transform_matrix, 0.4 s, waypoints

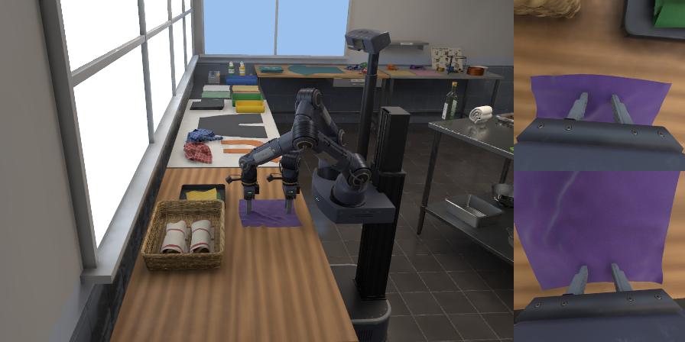R 330 154 18, 0 0 -100, -1 -100 0, 43. L 507 153 19, 0 0 -100, -2 -100 0, 43. Base. Camera 616 1813 905, -8 -92 -39, -100 8 2
right matrix: 1.000 -0.010 0.002 0.330 -0.010 -1.000 0.002 0.154 0.002 -0.002 -1.000 0.018; gripper: 0.043
left matrix: 1.000 -0.017 -0.005 0.507 -0.017 -1.000 0.003 0.153 -0.005 -0.003 -1.000 0.019; gripper: 0.043
base: 0.000 0.000 0.000

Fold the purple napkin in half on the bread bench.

right matrix: 1.000 -0.011 0.002 0.332 -0.011 -1.000 0.003 0.156 0.002 -0.003 -1.000 0.011
left matrix: 1.000 -0.010 -0.005 0.509 -0.010 -1.000 0.002 0.155 -0.005 -0.002 -1.000 0.010
